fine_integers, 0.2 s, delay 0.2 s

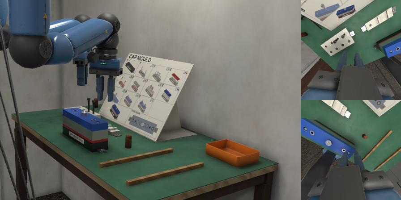R 348 -85 167, 0 1 -100, 69 -72 -1, 23. L 425 232 160, 0 0 -100, -68 -74 0, 26. Base. Camera -248 -1121 415, 59 78 -21, 81 -59 4
34779,-8472,16687,-29084,-11664,13,2296,42495,23198,15996,29256,-11365,-28,2560,0,0,0

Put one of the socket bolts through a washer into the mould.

36841,-18767,15396,-26525,-16844,93,2296,45307,23434,15188,31296,-3191,-34,2560,2,-2,-1
